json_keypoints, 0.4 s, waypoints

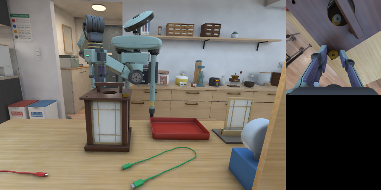R 694 -91 1048, 0 0 -100, 88 -47 0, 33. Base. Camera 1322 183 1159, -97 -10 -24, -11 99 3
{"arm": {"points": [694.2, -91.4, 1167.7, 670.8, -78.8, 1047.8, 717.1, -103.5, 1047.6]}, "base": [0.0, 0.0, 0.000]}

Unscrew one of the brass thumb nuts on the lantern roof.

{"arm": {"points": [692.8, -91.8, 1168.1, 689.9, -65.3, 1048.2, 696.1, -117.6, 1048.0]}, "base": [-0.2, 0.3, 0.000]}
